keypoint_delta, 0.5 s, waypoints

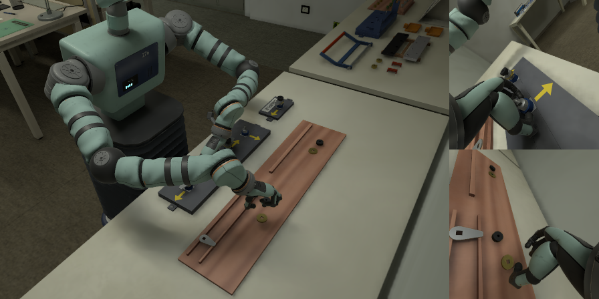R 69 748 630, 1 100 0, 100 -1 10, 22, tips 14 15 90, 14 63 91, 5 36 62. L -84 784 834, -2 100 -1, 58 2 82, 19, tips 13 -17 91, 14 -61 92, 5 -37 56. Base. Camera 795, -3 65 76, 100 5 0

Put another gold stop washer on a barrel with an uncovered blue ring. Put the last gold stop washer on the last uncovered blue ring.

R500500500495500499504500500t499498500i499502500m500500500 L501464501t500500500i500499500m500501505 B500500500
